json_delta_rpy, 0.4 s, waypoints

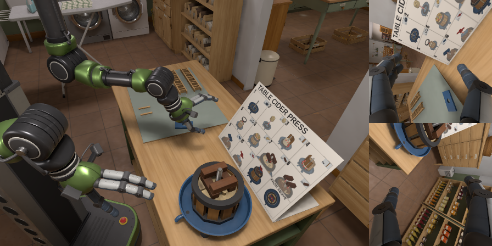R 458 -170 295, 76 10 -64, 63 9 77, 126, tips 0 -75 146, 12 74 147, -12 74 147. L 558 268 206, 70 52 -48, -17 -54 -83, 111, tips 0 64 146, 12 -64 147, -12 -64 147. Base. Camera 639 -407 773, -18 72 -67, 97 25 1

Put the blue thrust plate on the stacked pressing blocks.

{"right": {"position": {"x": 0.2, "y": 0.1, "z": -0.1}, "rotation": {"roll": -0.1, "pitch": 0.4, "yaw": 0.1}, "thumb": {"thumb_x": 0.0, "thumb_y": 0.1, "thumb_z": 0.0}, "index": {"index_x": 0.0, "index_y": -0.1, "index_z": 0.0}, "middle": {"middle_x": 0.0, "middle_y": -0.1, "middle_z": 0.0}}, "left": {"position": {"x": -38.2, "y": 58.4, "z": -33.9}, "rotation": {"roll": -17.5, "pitch": -0.8, "yaw": 32.0}, "thumb": {"thumb_x": 0.0, "thumb_y": 0.3, "thumb_z": -0.1}, "index": {"index_x": 0.0, "index_y": -0.3, "index_z": -0.1}, "middle": {"middle_x": 0.0, "middle_y": -0.4, "middle_z": -0.1}}, "base": {"forward": 0.2, "left": 0.2, "turn_left": 0.0}}
